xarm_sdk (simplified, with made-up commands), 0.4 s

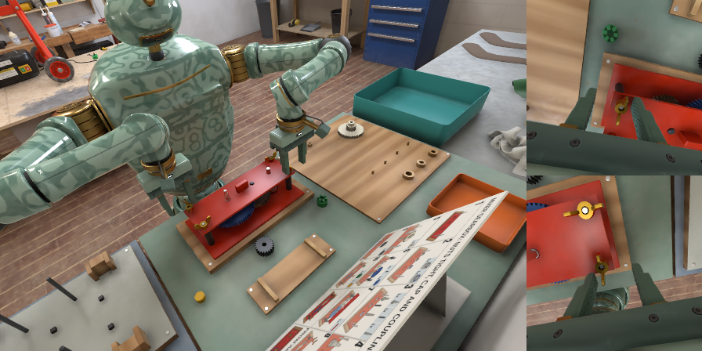R 357 -150 110, 1 0 -100, 0 -100 0, 50. L 456 147 110, 0 0 -100, -1 -100 0, 50. Base. Camera 878 -236 585, -63 41 -66, 63 76 -12
right.set_servo_cartesian([356.7, -150.3, 110.0, -179.9, -0.3, -0.1])
right.set_gripper_position(385)
left.set_servo_cartesian([455.7, 146.7, 110.4, -179.9, 0.3, -0.3])
left.set_gripper_position(387)
base.move(0.0, 0.0, 0.0)

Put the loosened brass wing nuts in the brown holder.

right.set_servo_cartesian([370.9, -136.0, 103.5, -180.0, -0.1, 0.0])
left.set_servo_cartesian([442.9, 133.4, 103.8, -180.0, 0.2, -0.3])
base.move(0.2, -0.2, 0.0)
